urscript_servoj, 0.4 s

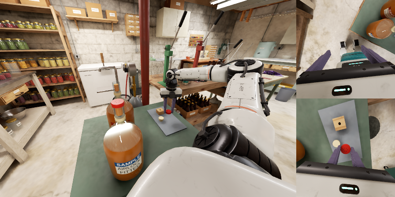R joints 34 111 -49 89 -73 78 -140, 284 -643 96, 0 -1 -100, -84 -54 0, 40. L joints 157 17 -106 86 -28 102 -114, 301 52 422, 0 0 -100, 0 -100 0, 128. Torso joints 200. Base. Head -59 28. Camera 116 -79 497, 45 -76 -47, -86 -51 0
servoj([0.5960, 1.9310, -0.8516, 1.5469, -1.2673, 1.3602, -2.4435]) # right
rq_move(175) # right
servoj([2.7319, 0.2951, -1.8511, 1.4934, -0.4865, 1.7848, -1.9841]) # left
rq_move(0) # left
set_torso([0.200])
set_base([0.000, 0.000, 0.0000])
set_head([-1.0365, 0.4878])

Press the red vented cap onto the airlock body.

servoj([0.4868, 1.8366, -0.3995, 1.5443, -1.3347, 1.6772, -2.2684]) # right
rq_move(195) # right
